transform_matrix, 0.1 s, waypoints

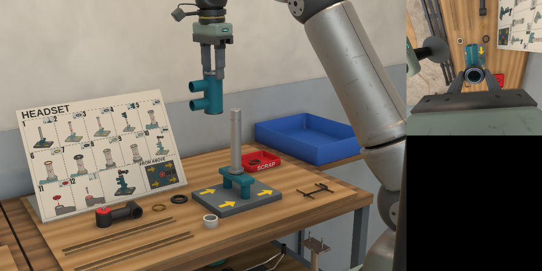R 589 40 369, 0 0 -100, 100 -1 0, 48. Camera -395 664 581, 82 -49 -30, -52 -85 -3
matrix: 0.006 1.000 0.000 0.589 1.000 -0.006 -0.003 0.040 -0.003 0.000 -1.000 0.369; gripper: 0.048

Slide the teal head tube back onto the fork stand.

matrix: -0.008 1.000 -0.003 0.585 1.000 0.008 0.008 -0.005 0.008 -0.003 -1.000 0.389; gripper: 0.038
